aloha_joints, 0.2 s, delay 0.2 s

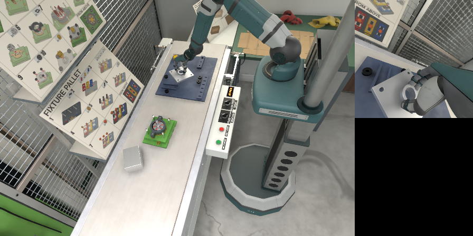R joints 20 53 108 -18 7, 592 -178 95, 3 7 -100, 90 -44 0, 34, tips 16 20 124, 25 69 125, 5 70 124. Torso joints 866. Base. Camera 159 843 1077, 28 -54 -79, -94 -31 -12
[0.357, 0.922, 1.886, -0.318, 0.125, 0.36, 0.016, 0.020, 0.124, 0.025, 0.069, 0.125, 0.005, 0.070, 0.124, 0.866, 0.000, 0.000, 0.000]

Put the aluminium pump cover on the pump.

[0.206, 0.738, 2.016, -0.266, 0.115, 0.20, 0.019, 0.055, 0.112, 0.022, 0.050, 0.119, 0.006, 0.055, 0.119, 0.866, 0.000, 0.000, 0.000]
